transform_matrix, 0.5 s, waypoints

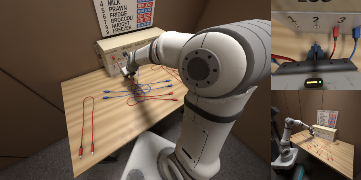R 416 462 29, 20 45 -87, 91 -42 -1, 11. Base. Head 26 52. Camera -8 183 491, 56 27 -78, 43 -90 0
matrix: 0.370 0.907 0.200 0.416 0.788 -0.420 0.449 0.462 0.492 -0.009 -0.871 0.029; gripper: 0.011
base: 0.000 0.000 0.000
head: 0.450 0.902

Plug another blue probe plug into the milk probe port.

matrix: 0.378 0.903 0.203 0.422 0.785 -0.429 0.447 0.456 0.491 -0.010 -0.871 0.104; gripper: 0.000
head: 0.449 0.902
